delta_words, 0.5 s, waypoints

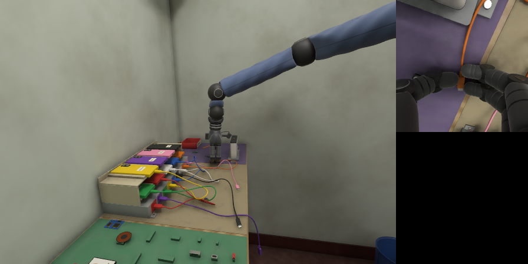R 63 395 971, -8 100 4, 3 5 -100, 5, tips 0 -17 159, 15 8 160, -15 13 160. Base. Camera 1200, -1 23 97, 100 5 0

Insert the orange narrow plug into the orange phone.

R up 18 away 2 tipaway 0 close 5t500505498i500498498m500496498 B500500500
